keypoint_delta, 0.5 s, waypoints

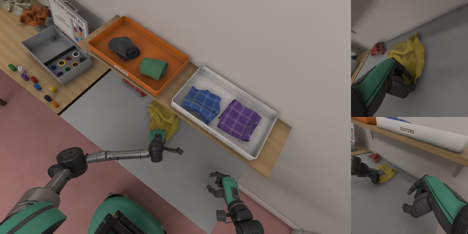R 230 774 62, -41 88 25, 27 -14 95, 16, tips 15 25 124, 15 68 125, 6 43 74, -10 40 66, -22 39 59. L 29 964 280, 1 100 2, -5 2 -100, 0, tips 15 -36 123, 16 -59 124, 7 -43 69, -10 -41 61, -22 -40 56. Base. Camera 978, 10 91 40, 99 -11 0

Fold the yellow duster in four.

R500500501499501495502500504t500500500i500500500m500501501r500500500l500500500 L500504500499500504499500495t503477491i504523490m500500495r500499496l500498497 B500500500
